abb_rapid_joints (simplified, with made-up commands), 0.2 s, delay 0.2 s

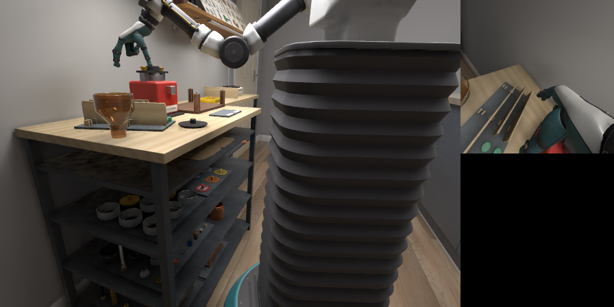R joints 44 5 83 5 -91 1, 626 -260 1054, -1 2 -100, 100 -1 -1, 96, tips 15 -13 123, 23 105 124, 6 106 125, -10 40 66, -22 39 59. Torso joints 417. Base. Camera 256 624 1025, 2 -95 -32, -100 -3 2
MoveAbsJ [44.2,4.8,83.3,5.4,-90.6,0.5], v10, fine, tool0;
g_MoveTo 96.0;
Set_thumb [15.1,-12.6,122.6];
Set_index [23.4,105.4,124.4];
Set_middle [5.9,106.3,125.2];
Set_ring [-10.0,40.1,65.9];
Set_little [-21.6,39.4,59.2];
Set_torso [417.4];
Set_base [0.0,0.0,0.0];

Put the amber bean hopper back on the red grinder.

MoveAbsJ [42.8,2.1,84.9,14.0,-91.4,-12.8], v200, fine, tool0;
Set_thumb [15.1,-12.9,123.4];
Set_index [23.4,105.4,124.5];
Set_middle [5.8,106.4,125.2];
Set_ring [-10.0,40.1,66.1];
Set_little [-20.8,39.5,59.4];
Set_base [0.0,-0.1,0.0];
